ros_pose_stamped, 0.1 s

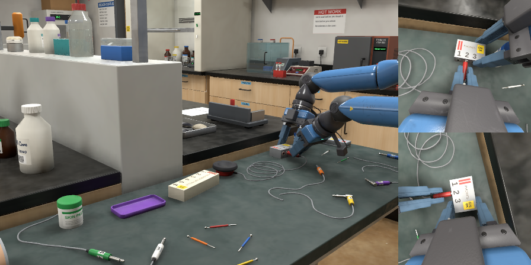R 678 -175 882, 16 41 -90, 92 -40 -2, 51. L 635 -119 881, 64 -28 -71, -41 -91 0, 11. Base. Camera 306 1094 1238, 48 -85 -24, -87 -49 0
right_pose: {position: {x: 0.6776, y: -0.1748, z: 0.8816}, orientation: {x: -0.815, y: -0.533, z: -0.184, w: 0.131}}
right_gripper: {position: 0.0512}
left_pose: {position: {x: 0.6355, y: -0.1189, z: 0.8814}, orientation: {x: 0.906, y: -0.191, z: 0.369, w: 0.079}}
left_gripper: {position: 0.0108}
base: {forward: 0.0000, left: 0.0000, turn_left: 0.000}

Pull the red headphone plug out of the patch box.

right_pose: {position: {x: 0.6817, y: -0.1767, z: 0.8810}, orientation: {x: -0.820, y: -0.527, z: -0.187, w: 0.124}}
right_gripper: {position: 0.0415}
left_pose: {position: {x: 0.6180, y: -0.1109, z: 0.8796}, orientation: {x: 0.906, y: -0.196, z: 0.368, w: 0.080}}
left_gripper: {position: 0.0000}
base: {forward: -0.0001, left: -0.0001, turn_left: 0.000}
